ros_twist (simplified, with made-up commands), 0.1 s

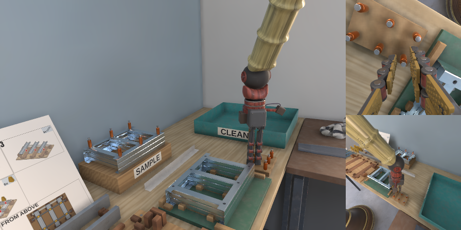R 261 -613 40, 0 1 -100, -15 99 1, 22. Base. Camera 341 145 431, 23 -93 -30, -97 -22 -7

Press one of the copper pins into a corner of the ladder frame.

twist: {linear: {x: 0.001, y: 0.007, z: 0.001}, angular: {x: 0.00, y: 0.00, z: 0.00}}
gripper: {position: 0.019}
cmd_vel: {linear: {x: 0.000, y: 0.000}, angular: {z: 0.00}}
